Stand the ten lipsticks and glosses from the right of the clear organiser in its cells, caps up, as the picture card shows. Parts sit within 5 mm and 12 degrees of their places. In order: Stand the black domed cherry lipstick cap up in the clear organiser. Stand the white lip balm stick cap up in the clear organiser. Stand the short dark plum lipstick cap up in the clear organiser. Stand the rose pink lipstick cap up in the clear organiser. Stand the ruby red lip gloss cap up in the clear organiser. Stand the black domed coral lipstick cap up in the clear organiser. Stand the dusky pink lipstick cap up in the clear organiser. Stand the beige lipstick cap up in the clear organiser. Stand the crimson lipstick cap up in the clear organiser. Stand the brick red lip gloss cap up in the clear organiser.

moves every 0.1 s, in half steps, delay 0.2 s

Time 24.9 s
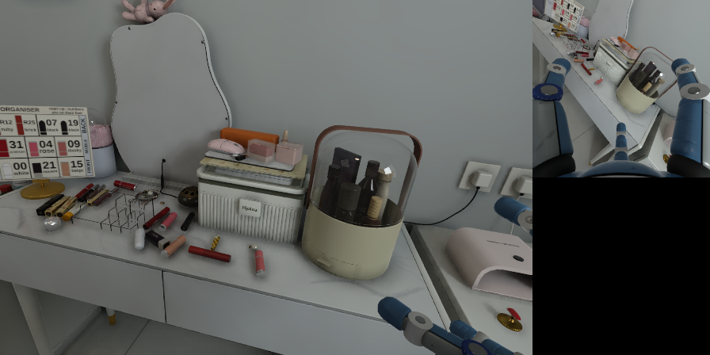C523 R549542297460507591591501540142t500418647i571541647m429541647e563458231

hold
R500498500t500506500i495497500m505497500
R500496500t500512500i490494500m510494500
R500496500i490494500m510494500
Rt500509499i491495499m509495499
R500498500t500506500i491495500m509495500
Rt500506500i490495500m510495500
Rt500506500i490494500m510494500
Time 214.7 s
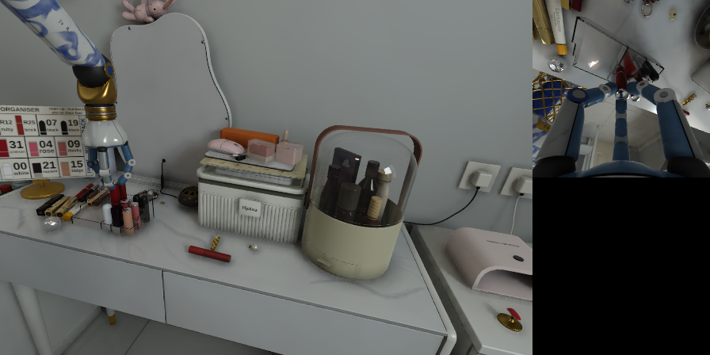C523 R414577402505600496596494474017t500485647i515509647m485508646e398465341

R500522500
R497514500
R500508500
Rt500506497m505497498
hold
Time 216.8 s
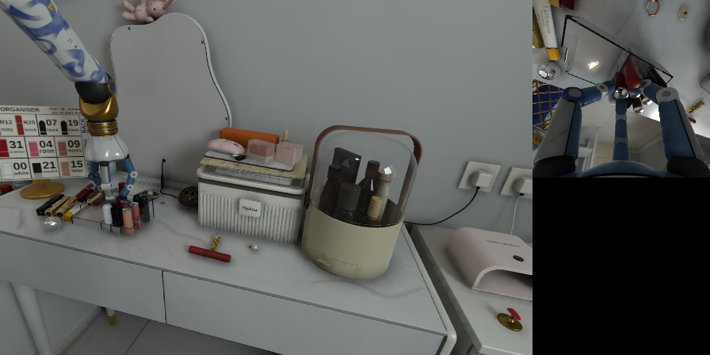C523 R414581402505600496597494475023t500481647i517510647m482510647e399467342

R500428500t500499500
R500434500t500493500i505503500m495503500
R500452500t500492500i506503500m494504500e489488483
R501474501t500494500
hold
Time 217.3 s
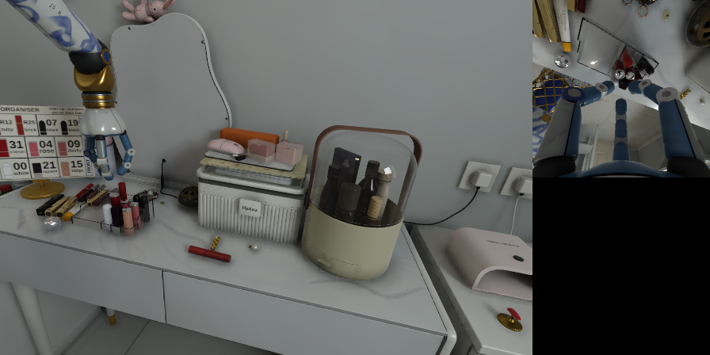C523 R414564402505600496597494475028t500477647i519511647m481511647e394461336

R500498500
hold
hold
R501502499
R512506495498498504500e506504503
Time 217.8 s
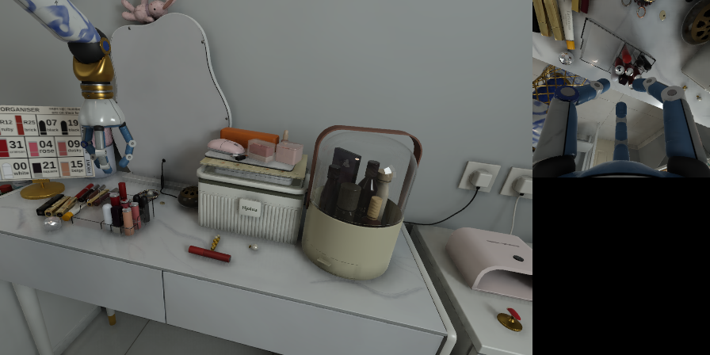C523 R414562402505600496597494475038t500473647i523513647m476514647e394460336

R529510487497498508500e510508507
R546516479495496513500e512512510
R562522473497494514500e516518515
R576526465497492514500e520522519
R588524457498490515500e520526522
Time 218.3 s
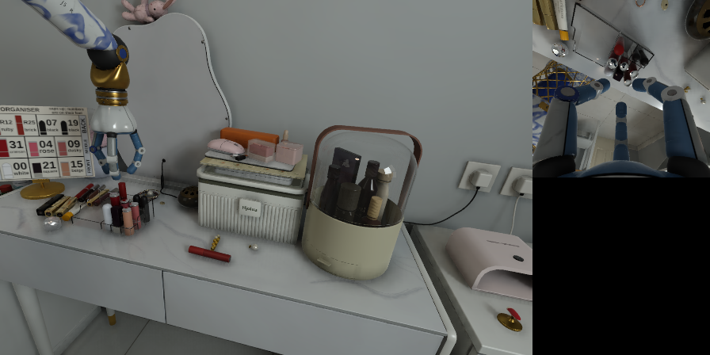C523 R424566398496600493597502478038t500473647i523513647m476514647e397463338

R598522453502488514500e520528525
R604516450505484509500e520528525
R607506448508480503500e517526525
R607496448509476498500e513526526
R601488453509474492500e509524524
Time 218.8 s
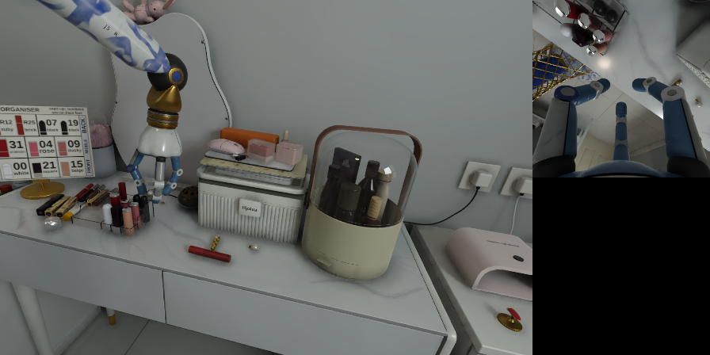C523 R455571383486599496599514494038t500473647i523513647m476514647e403471344

R595478459508472488500e508522523
R584472464506472486500e505520520
R568470473505474487500e502516517
R547474484503478489500e501510516
R533482491502486490500e498504510
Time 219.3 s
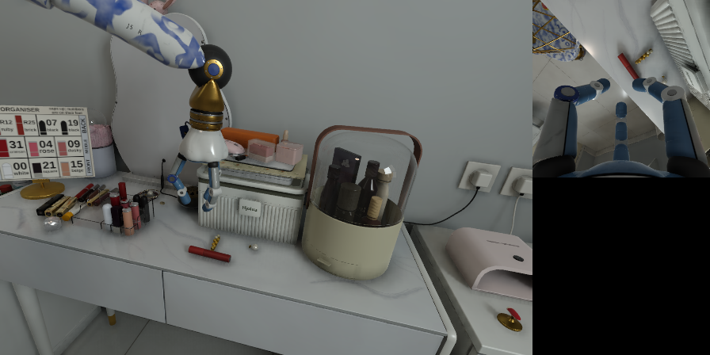C523 R476565374495600500598505518038t500473647i523513647m476514647e405478350

R516492496500494494500e498502504
hold
R500500497499500499500
hold
hold
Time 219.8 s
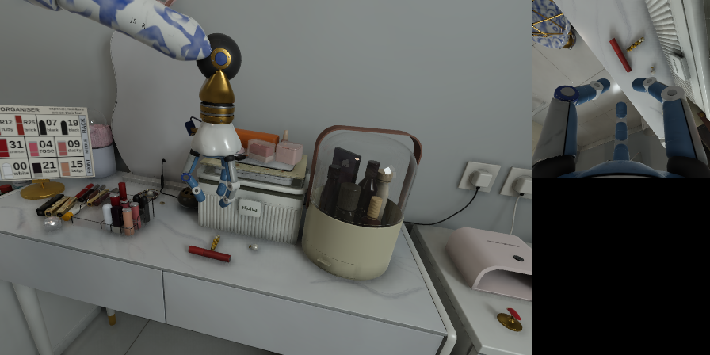C523 R481562373500600500597500525038t500473647i523513647m476514647e405478351

R499512501
R499528501
R500552500
R499570499
R499580499
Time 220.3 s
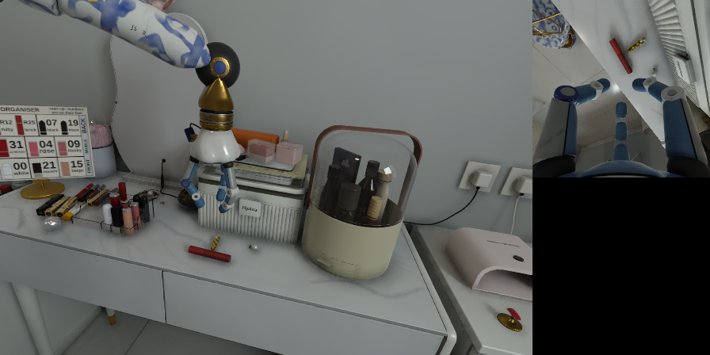C523 R481569373500600500597500525038t500473647i523513647m476514647e406480352

R500576500
R499558499
R499536499
R500516500
hold
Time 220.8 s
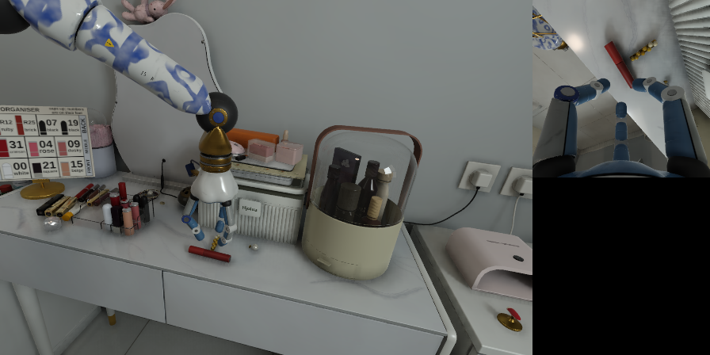C523 R481587373500600500597500524038t500473647i523513647m476514647e410487354

hold
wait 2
R500508500
R501516501
R503526503500498500500
R503536503
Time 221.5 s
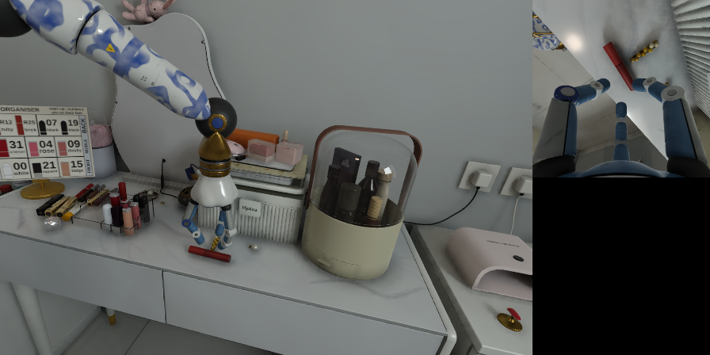C523 R481588373500600500597500524038t500473647i523513647m476514647e411489355

R503538503
R501536501501500501500
R501532499
R501524499
R500516500
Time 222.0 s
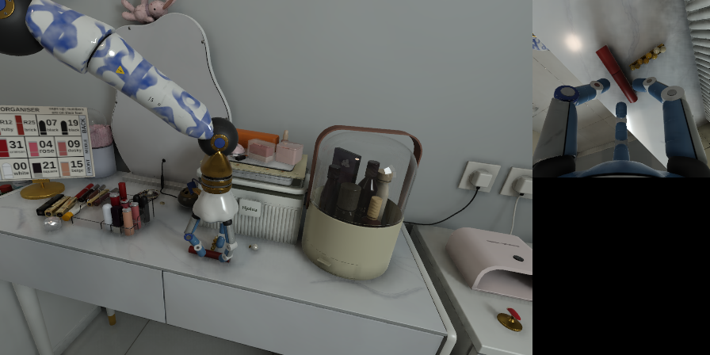C523 R481599374499600500597501525038t500473647i523513647m476514647e414495355

R499510501
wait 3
R500508500i501501501
R500504500
R497502500
R497500500m501501501
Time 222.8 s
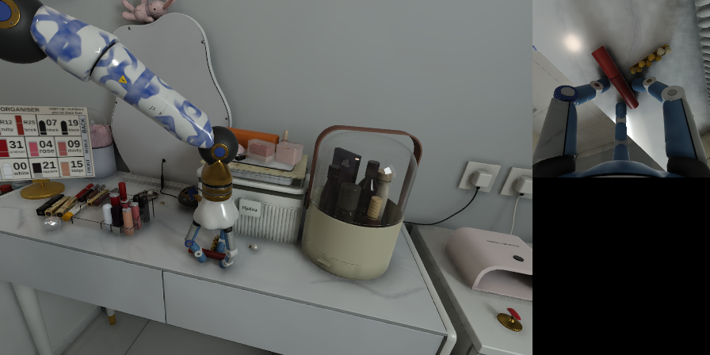C523 R482600374500600500597500525037t500473647i523513646m476513646e414496355

R500500500t500503500i498499500m502499500
Rt500505500i496497500m504497500
Rt500505500m505497500
Rt500505500i496497500
Rt500505500i496497500m505497500
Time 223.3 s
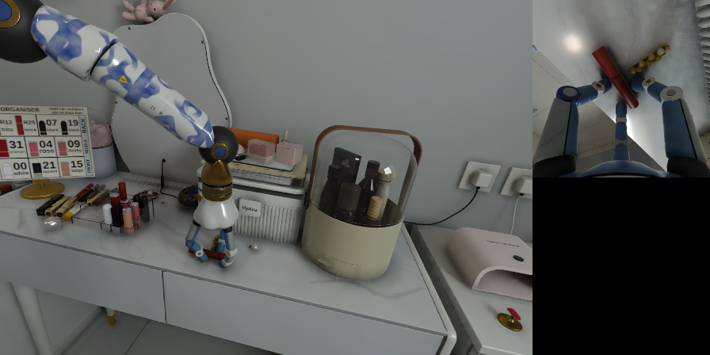C523 R481600374499600500597500525031t500477647i520512647m479512647e414495355

Rt500505500i495497500m505497500
Rt500505500m505497500
Rt500500499i500500499m505497500
Ri500500499m506497499
Rt500499499m506497499
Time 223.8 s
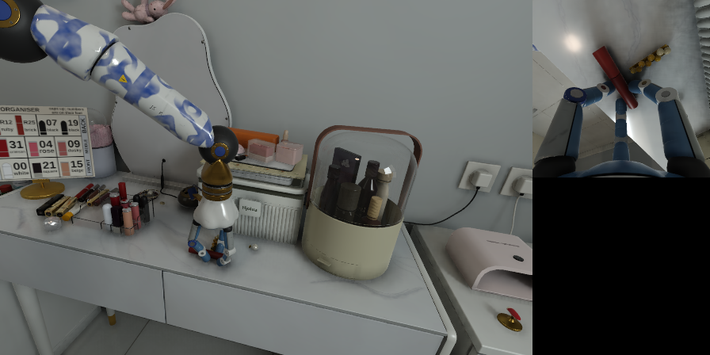C523 R481600374499600500597500525022t500482647i518510647m483509647e414495355

Rm506497499
Ri497499499m503499499
Rt500504498i493496497m506497496
Rt500505498i491496496m507496495
R499498501
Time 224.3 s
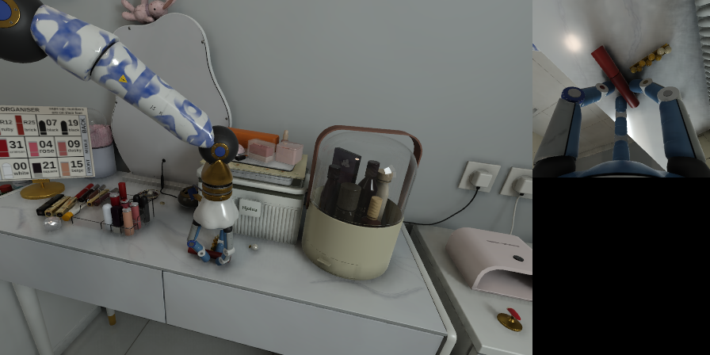C523 R481600374499600500597501525019t500482646i519510647m488506646e414495355

R500492500i492496497m506498498
R500484500
R497474500500494500500
R492468500500486500500
R479474501500468500500
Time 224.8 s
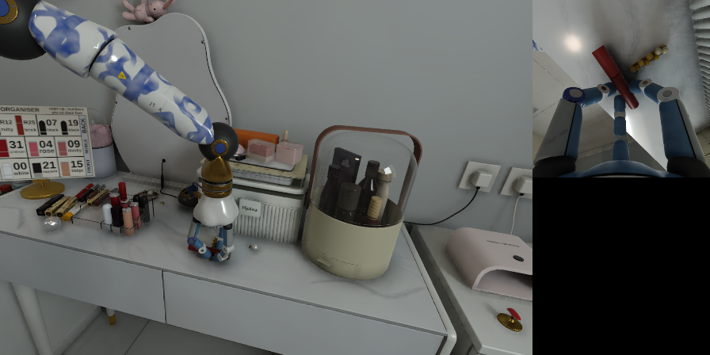C523 R481596374499600500596500529016t500484645i518510646m489504645e413493355

R466484501500448500500
R456492502500432500500
R452498504499422501500
R447500505500418503500e481468491
R447502505501418501500
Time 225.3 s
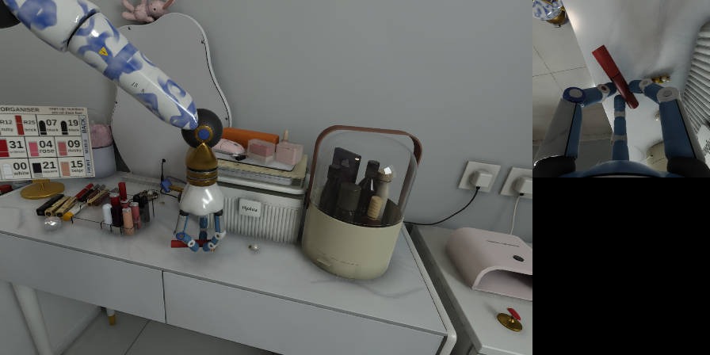C523 R470593374500600500563500577016t500484645i518510646m489504645e409483352

R447502505501418501500
R449500504499420501500
R452500504499422501500
R455500504501430501500
R467500503501448501500
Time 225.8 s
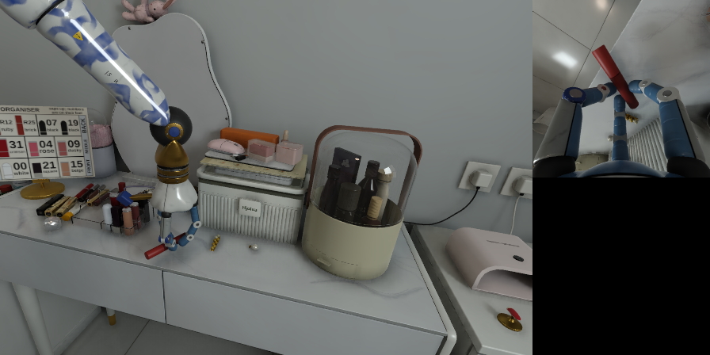C523 R457593375500600500498500600016t500484645i518510646m489503645e404475348

R480500502499468501500m506500498
R490500501499484501500
Rm506500497
R500500500
hold
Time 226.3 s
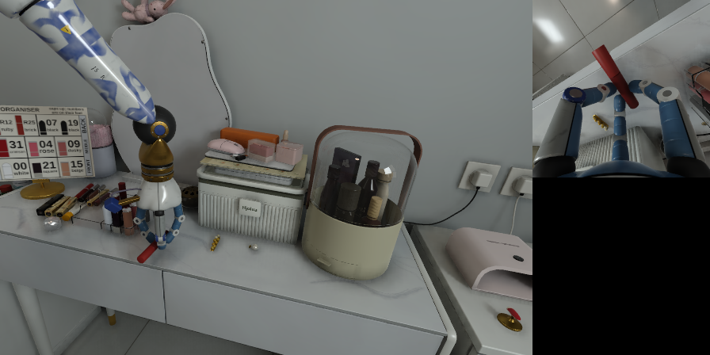C523 R452593376500600500470500595016t500484645i518510647m489503645e403473346

hold
R500504500
R500510500
R500516500m505501498
R500520500
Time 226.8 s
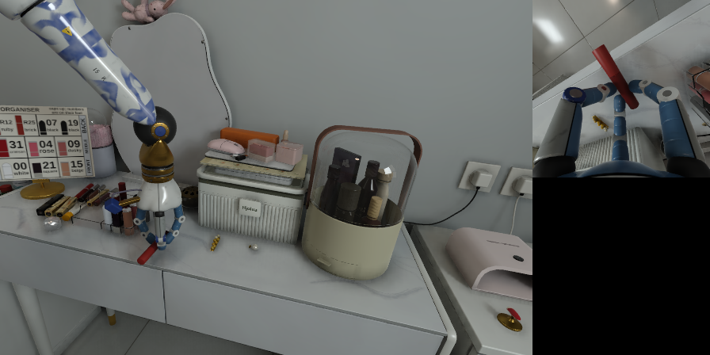C523 R452595376499600500470500596016t500484645i518510647m489503645e404474346

R500520500
R501516501m506501498
R501510501
R500506500t500501500i494497498m504500499
Ri498499499m501500499
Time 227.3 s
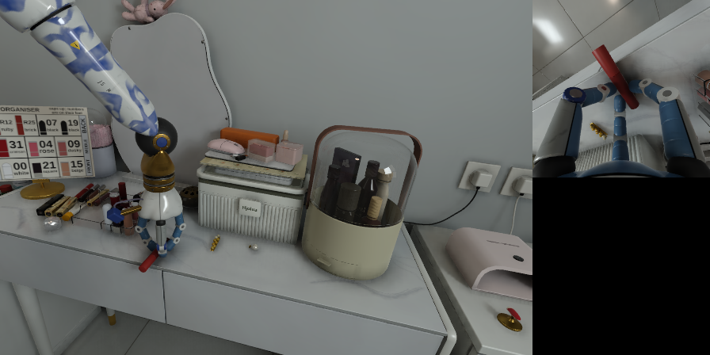C523 R452600376499600500471500596016t500484645i519510647m489504645e406477347

Rt500499500i501500500m499500500
Rt500498500i501501500m499501500
Rt500497500i501501500m498501500
Rt500497500i502501500m498502500
Rt500494500i504503499m493505500
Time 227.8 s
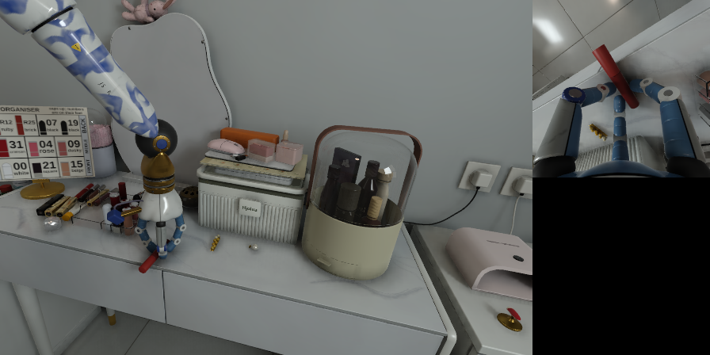C523 R452600376499600500471500596020t500482645i520511647m487504645e406477347

Rt500492500i505503499m490508501
Rt500493501i503502500m490507502
Rt500495501m493506501
Rm496503501
R500492500
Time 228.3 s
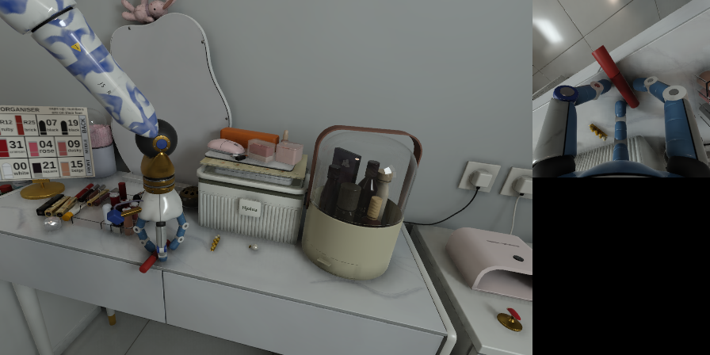C523 R452600376499600500471500596037t500473646i525514647m477512646e406477347

R500482500501502499500
R499470499504506499500m500501500
R497462494507512499500
R498466486520528498500
R495474477531544498500
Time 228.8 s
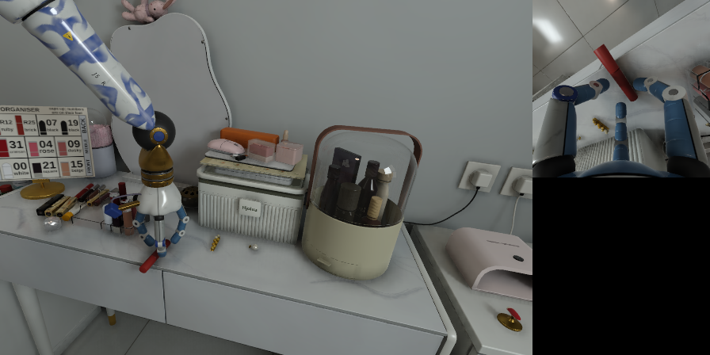C523 R452594376500600503475497597039t500472646i525514647m476514646e404472344

R493480471540556502500
R493486471546562506500t500502500i497499500m502499500
R491492470551562511500t500504500i495497500m504498500
R493496469553562516500t500504500
R493500469556560522500t500504500i496498499m504497500
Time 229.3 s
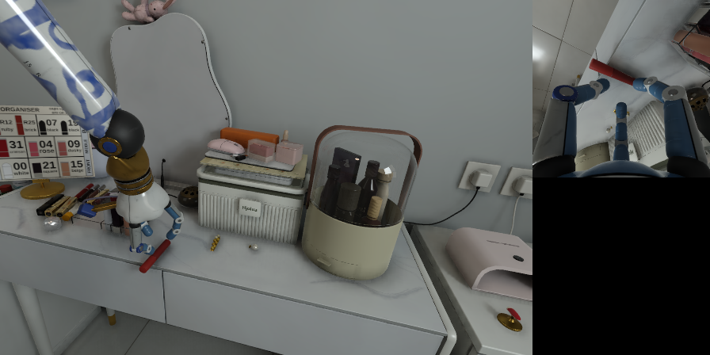C523 R450589369509591541532458585034t500475646i522512647m478513646e405466319

R494500470556556525500t500502499i496498498m503498499
R495500472557550529500t500501500i499500500m501499500
R494500473559548535500t500502499i497498499m502499499
R495502472559544538500t500504499i494496498m506497498
R494508473562538541500t500500501i500500501m500500501e467630381
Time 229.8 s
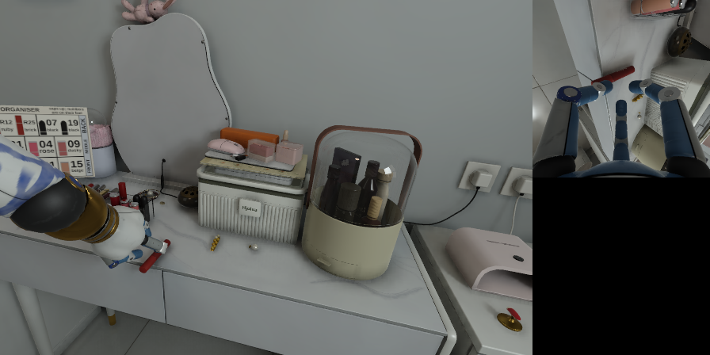C523 R449589361517564575578445529026t500478646i518510646m481511646e409488269

R494520473562534544500t500501500i499499500m502499500
R494534473560530548500t500498501i504502501m497501501
R494546473559522549500i502502501
R495550477555516545500m498501501
R495540483540510534500
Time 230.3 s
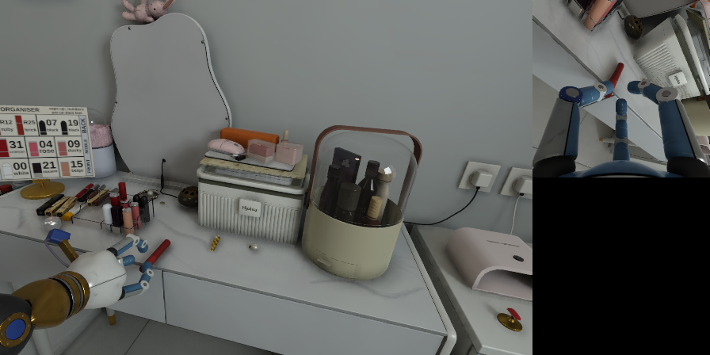C523 R447596354522523595597483482026t500478646i518510646m482510646e403520248

R498524489525506521500
R499514496512502510500
hold
R500500500500500500500
hold
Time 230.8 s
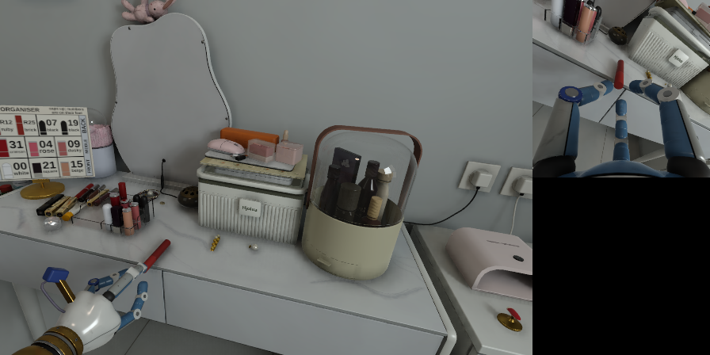C523 R447601352523510597597500477027t500478646i519511647m481511647e403532248

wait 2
R500500506
R500502511500498500500
R501504518
R502506523
R502504523
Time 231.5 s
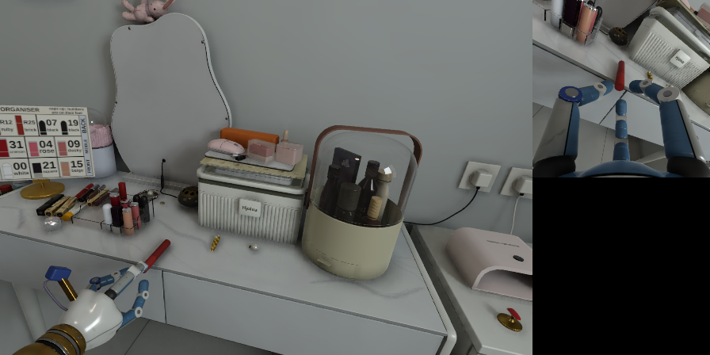C523 R447601355522510597598500478027t500478646i519511647m481511647e405534249

R503502521
R504500516
R502500509t500502501i497498500m503498500
R501500504t500504501i495497500m505497500
R501500501500498500500t500505500
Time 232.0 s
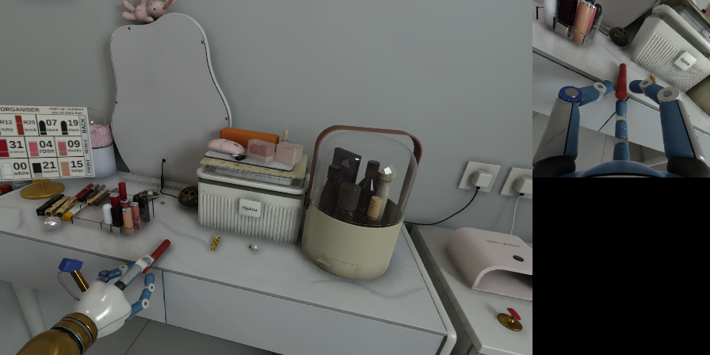C523 R448602359522510597598500478027t500478646i518511647m481511647e406536251

R500500500t500506500i495497500m505497500
Rt500506500i495497500m505497500
Rt500505500i495497500m505497500
Rt500502499i498498499m502499499
Rt500505497i493496496m507496496
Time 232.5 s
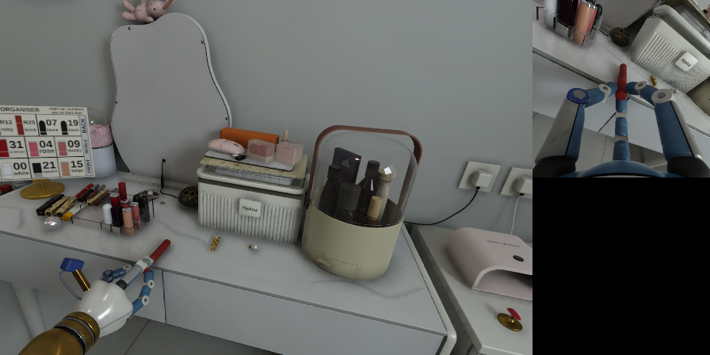C523 R448602360521510597598500479014t500485648i513508648m487507648e407536251

R500498500499500501500
R500494500496500501500
R499484499493500501500
R497468497488500505500
R496452501484502509500
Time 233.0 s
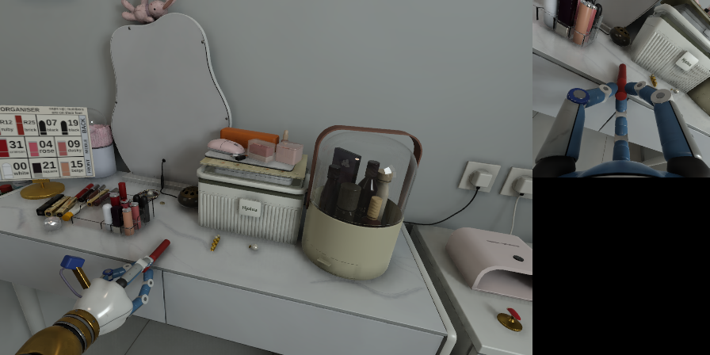C523 R448600359521513597598500479012t500485647i512507647m488507647e407533251

R487434509475502517500
R477416519468504527500
R469406526465506535500
R466402528463510540500
R466406531465512535500e457300624
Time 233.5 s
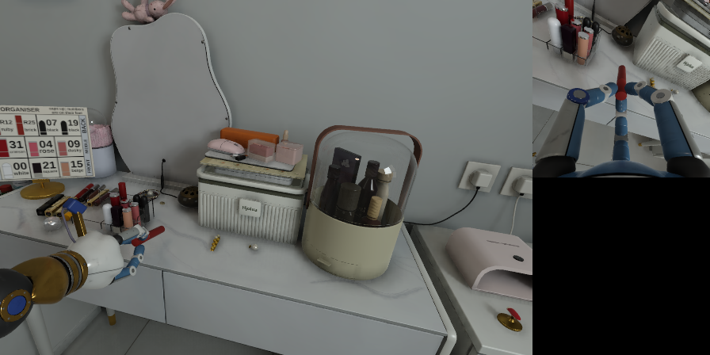C523 R443581362519541589595515473012t500485647i512507647m488507647e404498256

R470416530466512531500e432322647
R472422531463514531500e405342683
R470422541462518532500
R472430553459522532500
R476452566458522531500e435468615
